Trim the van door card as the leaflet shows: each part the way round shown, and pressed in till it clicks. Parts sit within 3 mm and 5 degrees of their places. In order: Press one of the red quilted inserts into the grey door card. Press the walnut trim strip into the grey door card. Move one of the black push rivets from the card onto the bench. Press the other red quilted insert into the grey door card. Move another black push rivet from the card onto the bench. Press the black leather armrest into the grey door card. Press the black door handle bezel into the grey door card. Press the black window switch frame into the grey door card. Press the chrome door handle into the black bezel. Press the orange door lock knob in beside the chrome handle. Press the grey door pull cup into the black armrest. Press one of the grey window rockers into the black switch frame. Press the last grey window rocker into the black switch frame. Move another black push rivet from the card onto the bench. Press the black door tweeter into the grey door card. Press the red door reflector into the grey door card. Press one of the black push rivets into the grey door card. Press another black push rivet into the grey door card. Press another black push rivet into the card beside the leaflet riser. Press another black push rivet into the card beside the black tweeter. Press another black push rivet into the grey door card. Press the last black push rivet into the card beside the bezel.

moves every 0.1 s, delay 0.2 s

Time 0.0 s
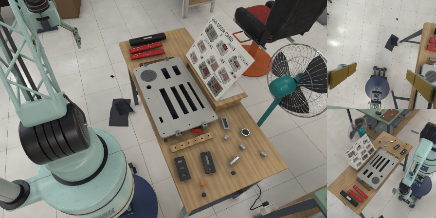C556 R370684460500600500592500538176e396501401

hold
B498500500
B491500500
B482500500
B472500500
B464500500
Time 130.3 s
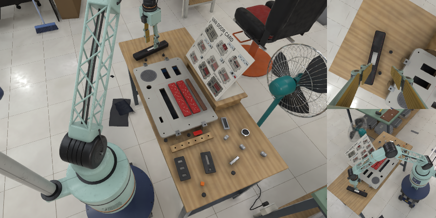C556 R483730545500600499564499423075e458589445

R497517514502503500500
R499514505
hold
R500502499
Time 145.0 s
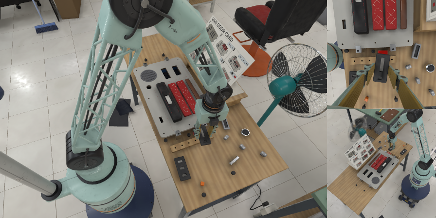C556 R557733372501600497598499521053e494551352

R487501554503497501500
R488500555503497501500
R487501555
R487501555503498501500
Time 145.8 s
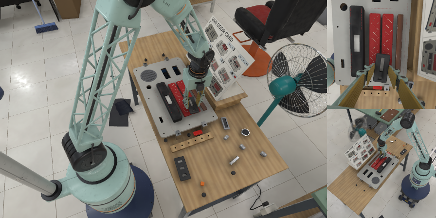C556 R546733419501600497596500528053e489555376

R487501554503498501500
R487501554503498501500
R488502555502498501500
R488501555502497501500
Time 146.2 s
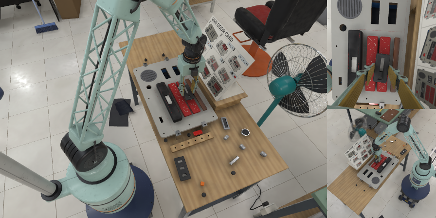C556 R540734442501600498595500531053e486559389

R488502556
R487501555503498500500
R487501555503498500500
R487501555502498501500
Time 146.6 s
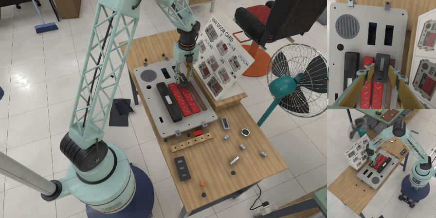C556 R535734466501600498594500534053e484565402

R488503554502498501500
R490507548
R492512539503499500500
R495516523
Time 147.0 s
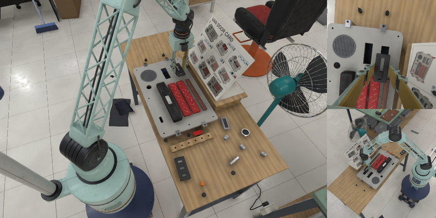C556 R529734488500600497593501536053e482572415

R498517508
R500511501
hold
hold
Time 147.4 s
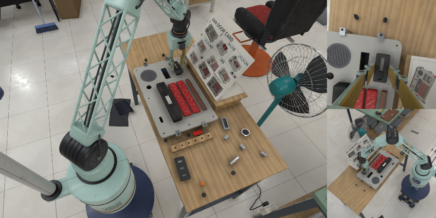C556 R528741494500600500593500537053e483576420

hold
R500501500
R500502500
R500503501499499500500
R500504500
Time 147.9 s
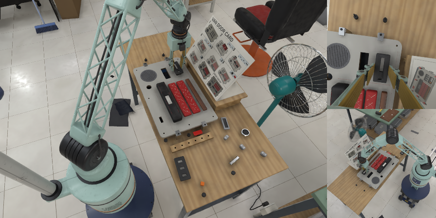C556 R528741494500600500593500537053e483576420

R500505500
R501505500
R500505500
R500505500
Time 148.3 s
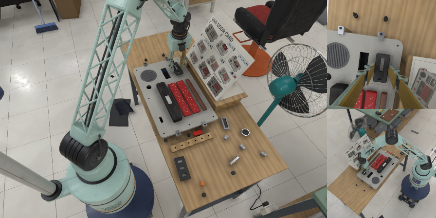C556 R528743494500600499593500538053e484577421

R500505500
hold
R501504501500500500500
hold
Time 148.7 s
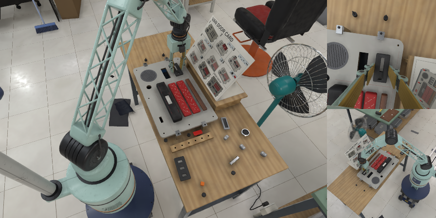C556 R528744494500600499593500538053e484578422

hold
R500500500
hold
hold
hold
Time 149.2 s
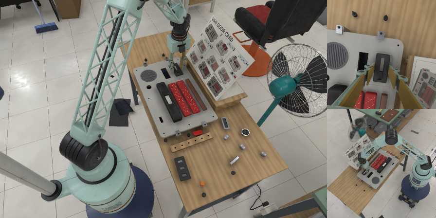C556 R528744494500600499593500538053e484578422

R500500500500500500514
R500500500500500500513
hold
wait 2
R500493500
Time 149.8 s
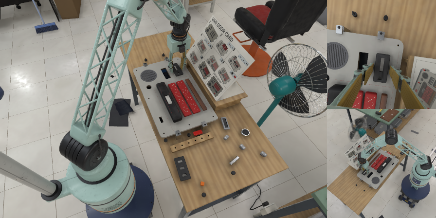C556 R528744494500600499593500538066e484578422

R501484501500500500508
R501480500
R500483500
R500491500
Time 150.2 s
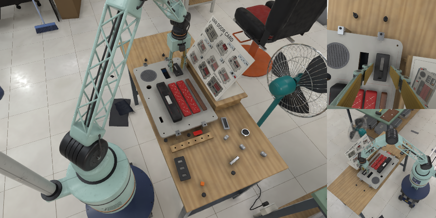C556 R528739494500600500593500538067e482575419

R500497501
hold
hold
hold
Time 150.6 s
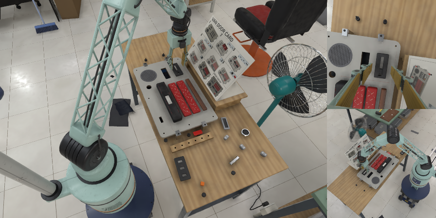C556 R528736494500600500593500538074e482574418

hold
B499500500
B493500500
B484500500
B473500500
B464500500
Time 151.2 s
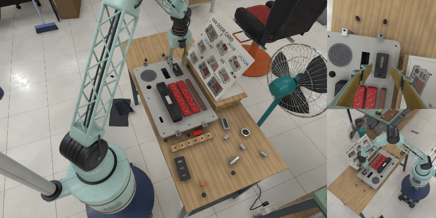C556 R529736493500600499593500538074e483574416

B457500500
B450500500
B445500501
B440500501
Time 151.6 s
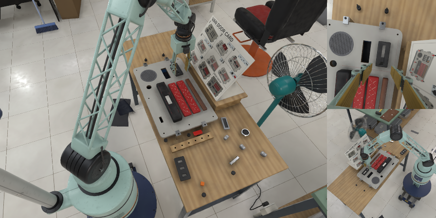C556 R535736477500600499593500538074e490574399

B437500500
B436500500
B437500500
B438500500
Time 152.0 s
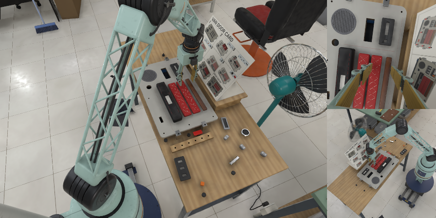C556 R545736453500600499593500538074e500574373

B441500500
B446500500
B451500501
B458500501
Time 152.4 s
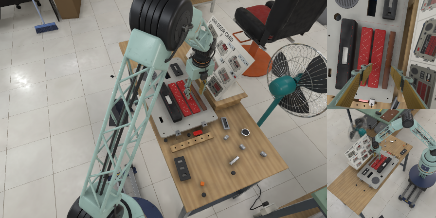C556 R554736428500600500593500538074e510574349

B466500500
B476500500
B485500500
B494500500
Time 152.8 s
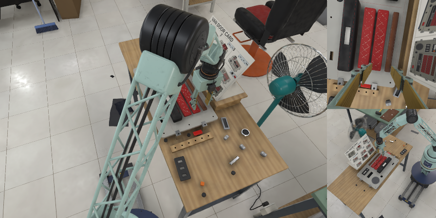C556 R561736412500600500593500538074e515574335

hold
hold
hold
hold
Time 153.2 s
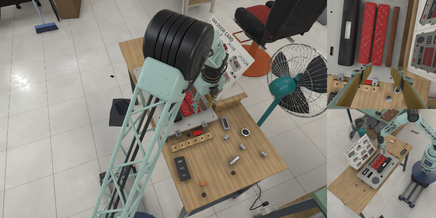C556 R561736410500600500593500538074e516574334

R496500488
R491500474500501500500
R486499461
R483500454500502500500
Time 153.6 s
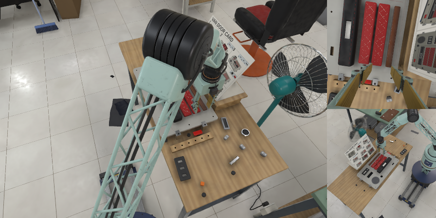C556 R560736407500600499593500538074e514572331

R482499450500503500500
R482499449499503501500
R482499449498502501500
R482500449498502501500
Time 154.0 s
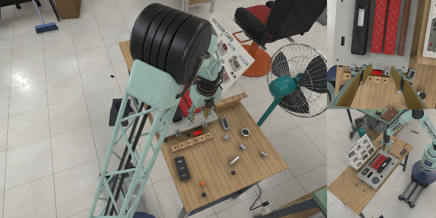C556 R553736386501600501594499534074e510562318

R482499449498503501500
R482500450498503501500
R482500450498503501500
R482500449
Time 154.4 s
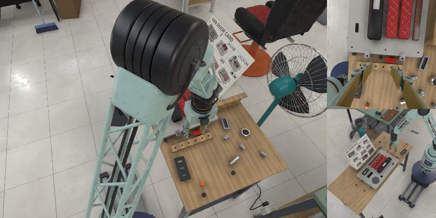C556 R546736364501600502595499531074e505554305

R482500449498502501500
R482502451497503501500
R485506456
R488511465498501501500
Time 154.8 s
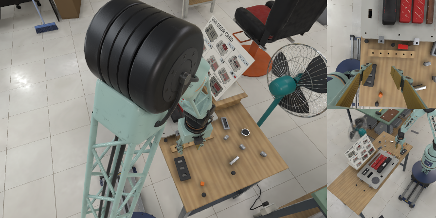C556 R538736342501600502596499527074e501548293

R493515480
R496515492
R499510498
R500503500498500500500
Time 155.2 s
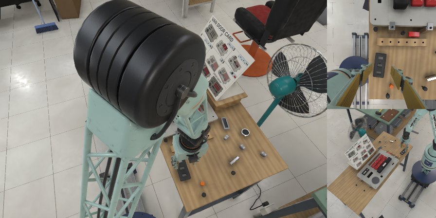C556 R533741329500600502597499526074e503549293

hold
hold
R498510500
R496520499500499500500
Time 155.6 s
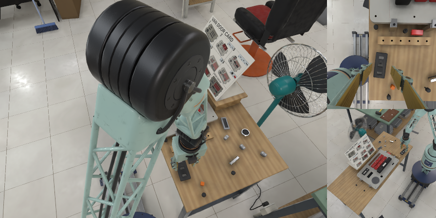C556 R533743329500600500597500526074e504549294

R497522500
R499517500
R500512500
R500508500
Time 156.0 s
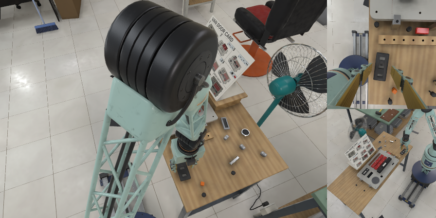C556 R532750329500600500596500526074e509554302

R499504499
R500502500
hold
R500500500
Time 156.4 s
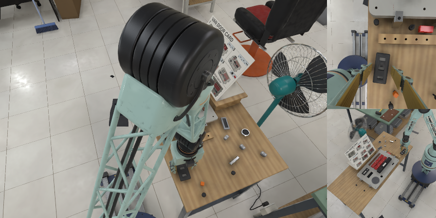C556 R532754329500600500596500526074e511556304

R500501500500500500466
hold
R500500500
hold
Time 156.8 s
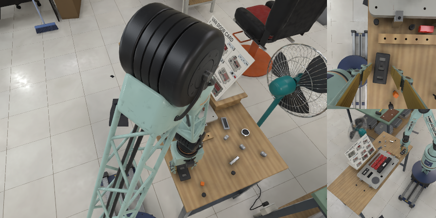C556 R532754329500600500596500527066e511556304

hold
hold
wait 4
R500486501
R499471504
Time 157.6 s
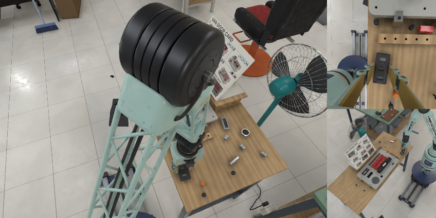C556 R532754329500600500596500527053e511556304

R497461514
R497460528
R495466540499499501500
R494476549500498501500
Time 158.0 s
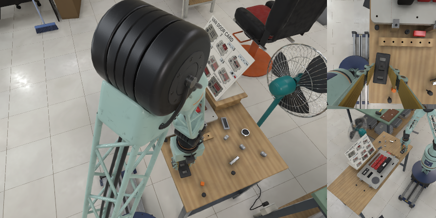C556 R531741333501600500596499526053e499548293

R493486554
R493491556
R492496557502499501500
R492498557
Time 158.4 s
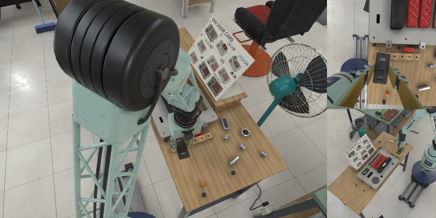C556 R529731354501600498596500528053e494549300

R492500558503498501500
R492501557
R493502557
R493501557502499501500
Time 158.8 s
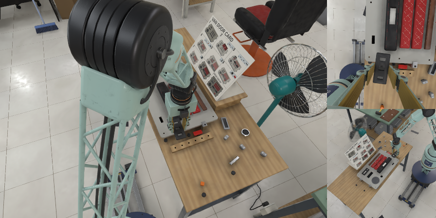C556 R525730379500600498595500530053e493555314

R492501557502498501500
R492501557503498500500
R493502557
R493502557503499500500
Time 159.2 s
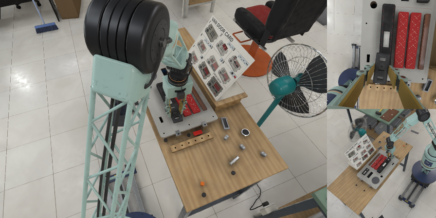C556 R522730403500600497595501532053e492563328

R493502557502498500500
R492501557
R492502558503499500500
R493502557503499500500
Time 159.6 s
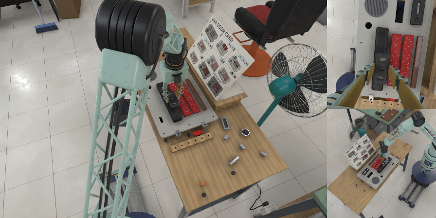C556 R518730428500600497594501534053e491573343

R493502557503499500500
R493502557502499500500
R492501557503499500500
R492502557503498500500
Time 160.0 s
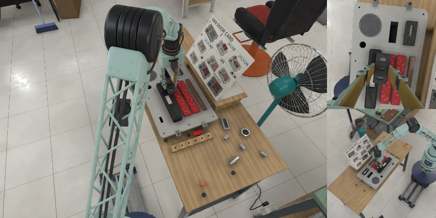C556 R515730452500600497594501535053e490586358

R493503557
R493507555
R494516544
R496524531
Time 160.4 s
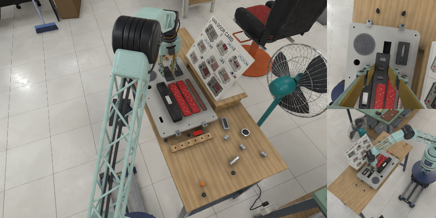C556 R511730476500600498593501537053e489604373

R499525516
R500520505
R500511500
hold
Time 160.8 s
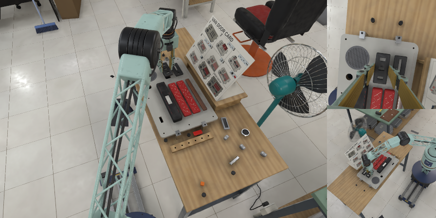C556 R510739487500600498593501537053e488614380

hold
hold
hold
hold
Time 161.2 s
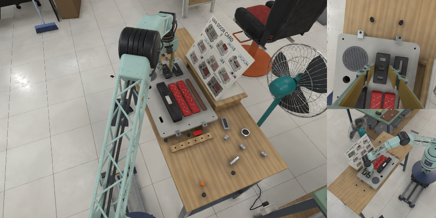C556 R510741487500600500593500537053e488613379

R500500501
hold
hold
hold
R500501500500499500500
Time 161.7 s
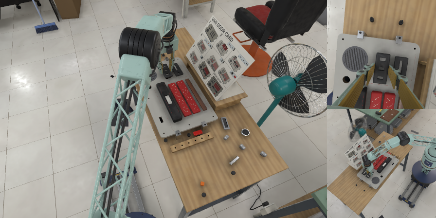C556 R510741488500600500593500537053e488613380

R500502500
R500503499
R500504499
R500505500
R500506500
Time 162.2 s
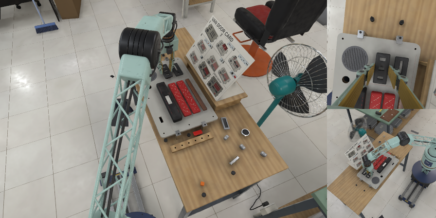C556 R510742487500600500593500537053e488614380

R500506500
R500506501
R500504501
hold
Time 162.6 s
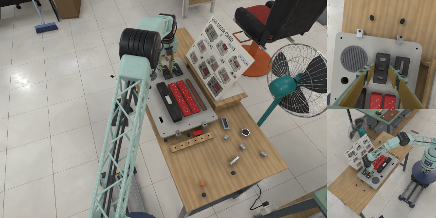C556 R510744487500600500593500537053e488615380

R500503501
hold
hold
R500500500
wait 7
R500500500500500500515
R500500500500500500509
hold
hold
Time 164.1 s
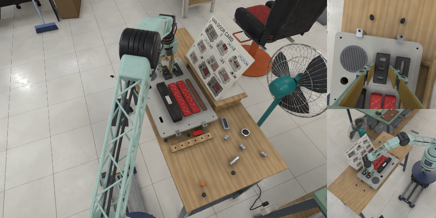C556 R510744487500600500593500537053e488614380

hold
hold
R500498500
R501488499
R504479495500500500476
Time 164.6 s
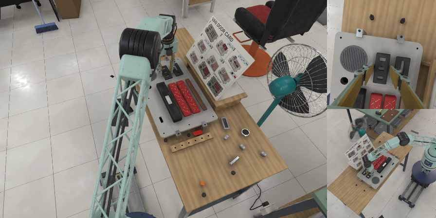C556 R510744487500600500593500537062e488614380

R513477479500503500500
R522483464500507500500
R527490455500509501500
R527496454499510501500
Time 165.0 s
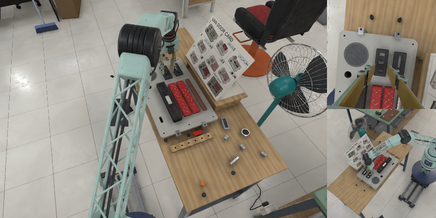C556 R515736479501600501595499533039e491604373

R528499454498511500500
R528499454498511500500
R528499454498511500500
R528499454498512500500
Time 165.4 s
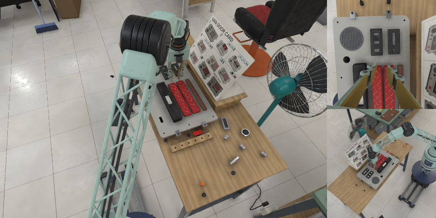C556 R527735459500600501599500517038e497591360

R527499453498512500500
R528500454498513500500
R528500454498513500500
R528500454498513499500
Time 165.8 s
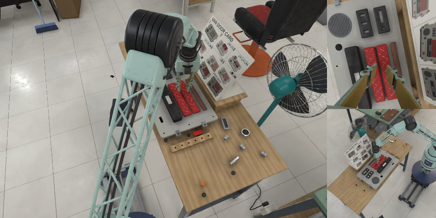C556 R539735439499600502600501498038e504581348

R528499454498513499500
R528499454498514500500
R529500454498514500500
R528500454498514499500
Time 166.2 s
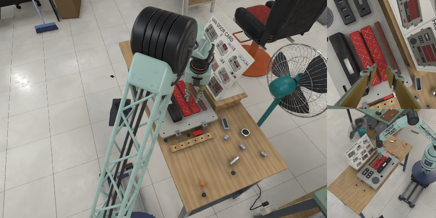C556 R552734418499600502598501478038e510574337

R528499455498513499500
R528499454498513500500
R529500454498514500500
R528500454498513499500
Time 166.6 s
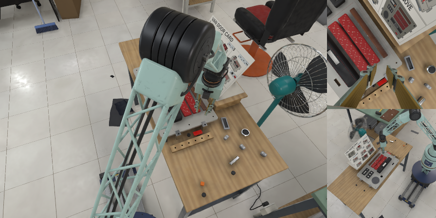C556 R564734398499600502591501458038e517569326

R528500455498513499500
R528500455498513499500
R528500454498512499500
R528500454498511499500
